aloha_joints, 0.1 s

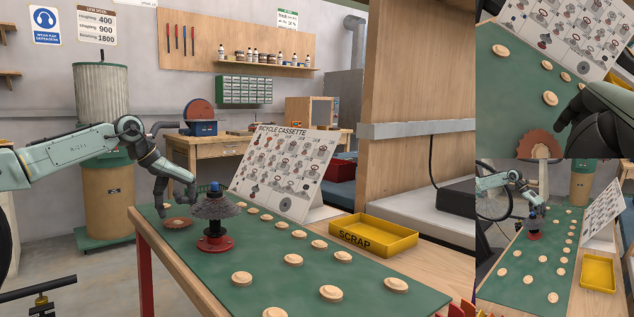R joints -28 -2 107 -14 -71 23, 520 204 46, 0 0 -100, 100 10 0, 40, tips 20 15 149, 20 96 150, 8 52 89, -14 48 79. Torso joints 780. Base. Camera 456 -625 340, 27 95 -18, 96 -28 0
[-0.492, -0.034, 1.876, -0.245, -1.243, 0.402, 0.34, 0.020, 0.015, 0.149, 0.020, 0.096, 0.150, 0.008, 0.052, 0.089, -0.014, 0.048, 0.079, 0.780, 0.000, 0.000, 0.000]

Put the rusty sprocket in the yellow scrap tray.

[-0.493, -0.035, 1.872, -0.246, -1.235, 0.406, 0.37, 0.020, 0.014, 0.149, 0.020, 0.098, 0.150, 0.008, 0.052, 0.090, -0.013, 0.048, 0.080, 0.780, 0.000, 0.000, 0.000]
